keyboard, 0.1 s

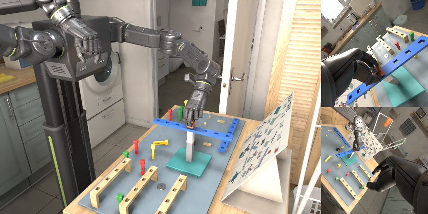R -208 185 724, 0 100 0, 98 0 -20, 14, tips 13 20 105, 13 58 105, 5 36 62, -8 34 55, -18 33 50. L 103 443 812, -4 100 0, 48 2 87, 19, tips 12 -22 104, 20 -55 106, 5 -54 105, -9 -36 47, -18 -35 43. Base. Camera 1476, -1 43 91, 100 2 0

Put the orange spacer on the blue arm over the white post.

L> x15
